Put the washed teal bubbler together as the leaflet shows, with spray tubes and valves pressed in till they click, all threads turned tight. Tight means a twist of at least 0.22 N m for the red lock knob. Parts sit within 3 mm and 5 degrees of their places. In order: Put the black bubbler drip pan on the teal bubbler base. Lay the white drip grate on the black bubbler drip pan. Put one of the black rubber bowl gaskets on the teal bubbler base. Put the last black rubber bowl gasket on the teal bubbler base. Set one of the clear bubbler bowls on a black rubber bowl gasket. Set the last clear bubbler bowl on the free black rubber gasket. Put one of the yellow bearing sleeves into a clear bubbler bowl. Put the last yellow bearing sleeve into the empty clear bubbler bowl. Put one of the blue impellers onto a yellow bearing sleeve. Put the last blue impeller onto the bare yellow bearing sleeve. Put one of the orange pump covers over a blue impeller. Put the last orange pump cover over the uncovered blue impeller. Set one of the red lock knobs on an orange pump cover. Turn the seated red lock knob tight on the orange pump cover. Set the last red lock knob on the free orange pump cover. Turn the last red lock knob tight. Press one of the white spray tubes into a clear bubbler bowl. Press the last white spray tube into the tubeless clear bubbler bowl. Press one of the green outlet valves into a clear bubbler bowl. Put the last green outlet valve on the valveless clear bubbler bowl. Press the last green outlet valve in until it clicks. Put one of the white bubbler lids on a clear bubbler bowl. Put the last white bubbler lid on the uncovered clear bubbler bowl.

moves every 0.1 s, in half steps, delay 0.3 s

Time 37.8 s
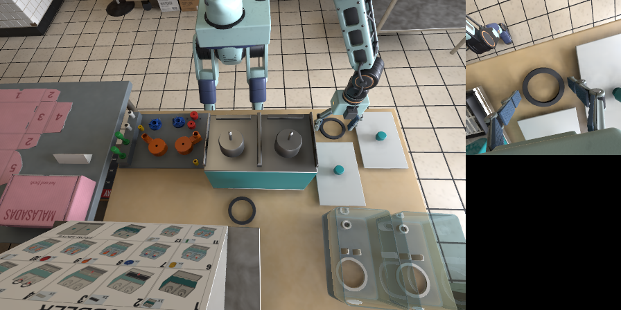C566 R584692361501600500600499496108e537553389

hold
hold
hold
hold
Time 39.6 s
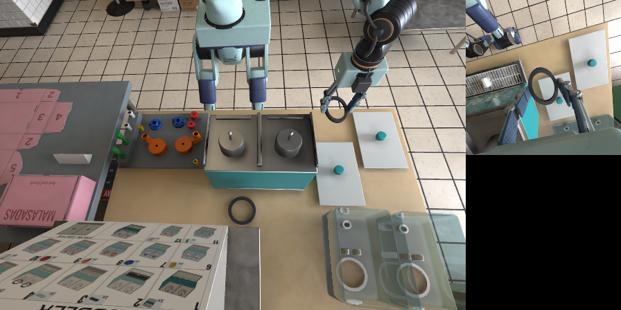C566 R569642350502600503600498496067e512526398

R423440440506500501500
R421442438506500501500
R416454435508500500500
R418472437508500500500
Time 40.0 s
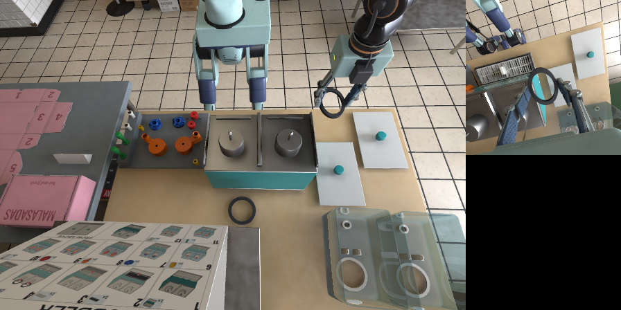C566 R557624340501600506600499496067e503522399

R425492439506500501500
R435510452504500501500
R459528469
R478540480500500500500
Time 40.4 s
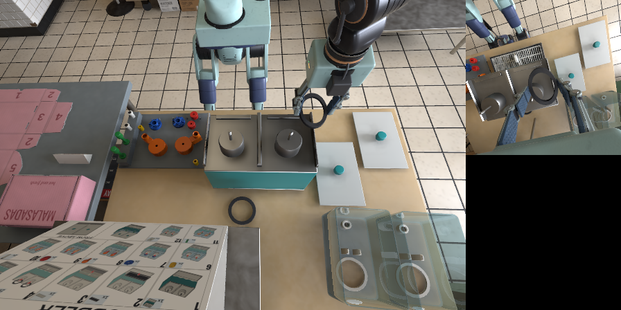C566 R539614327501599512600499496067e497524393

R492534491
R497520496
R500510500
hold
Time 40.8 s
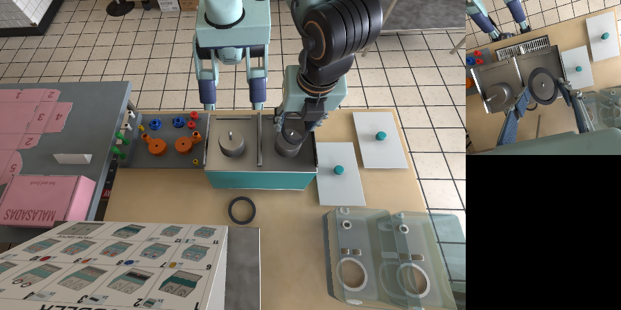C566 R529619319501599514600499496067e494529387

R500504500
R500504500
R500506500
R500504500
